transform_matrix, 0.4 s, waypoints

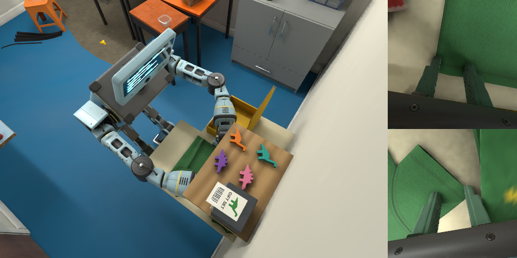R 713 -181 775, 0 1 -100, 100 -1 0, 34. L 628 62 775, 0 -1 -100, -100 0 0, 33. Base. Camera 801 -372 1936, -30 35 -89, 80 60 -3
right matrix: 0.008 1.000 0.004 0.713 1.000 -0.008 0.012 -0.181 0.013 0.004 -1.000 0.775; gripper: 0.034
left matrix: 0.003 -1.000 -0.002 0.628 -1.000 -0.003 -0.012 0.062 0.012 0.002 -1.000 0.775; gripper: 0.033
base: 0.000 0.000 0.000

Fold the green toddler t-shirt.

right matrix: 0.000 1.000 -0.002 0.713 1.000 0.000 0.004 -0.181 0.004 -0.002 -1.000 0.771; gripper: 0.031
left matrix: 0.003 -1.000 -0.002 0.628 -1.000 -0.003 -0.012 0.062 0.012 0.002 -1.000 0.771; gripper: 0.043
